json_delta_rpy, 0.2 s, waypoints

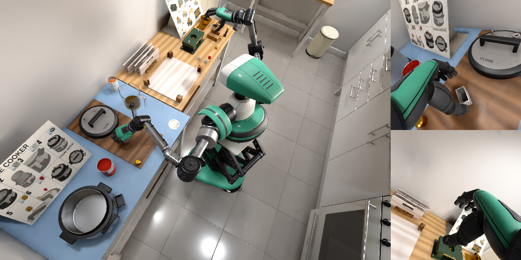R 519 -146 1226, 47 18 -86, 81 31 50, 77, tips 15 1 124, 21 92 126, 4 93 125, -13 93 121, -27 93 108. L 397 580 908, 26 -7 -96, -26 -96 0, 74, tips 15 -3 125, 21 -91 125, 4 -92 125, -13 -93 122, -28 -93 108. Base. Camera -160 721 1986, 26 -39 -88, -66 -74 13

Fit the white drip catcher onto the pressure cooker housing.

{"right": {"position": {"x": -0.2, "y": -0.2, "z": 0.0}, "grip": 0.79, "thumb": {"thumb_x": 0.1, "thumb_y": 0.1, "thumb_z": 0.0}, "index": {"index_x": 0.0, "index_y": -0.3, "index_z": -0.1}, "ring": {"ring_x": 0.1, "ring_y": -0.6, "ring_z": 0.5}, "little": {"little_x": -0.2, "little_y": 1.4, "little_z": -0.2}}, "left": {"position": {"x": 0.8, "y": 0.4, "z": -7.9}, "rotation": {"roll": 0.1, "pitch": -0.3, "yaw": 0.8}, "grip": 0.79, "thumb": {"thumb_x": 0.1, "thumb_y": 1.2, "thumb_z": -0.2}, "index": {"index_x": 0.0, "index_y": -0.6, "index_z": -0.1}, "ring": {"ring_x": 0.0, "ring_y": 0.2, "ring_z": 0.0}, "little": {"little_x": 0.6, "little_y": 1.2, "little_z": 0.5}}, "base": {"forward": 0.1, "left": -0.1, "turn_left": 0.0}}
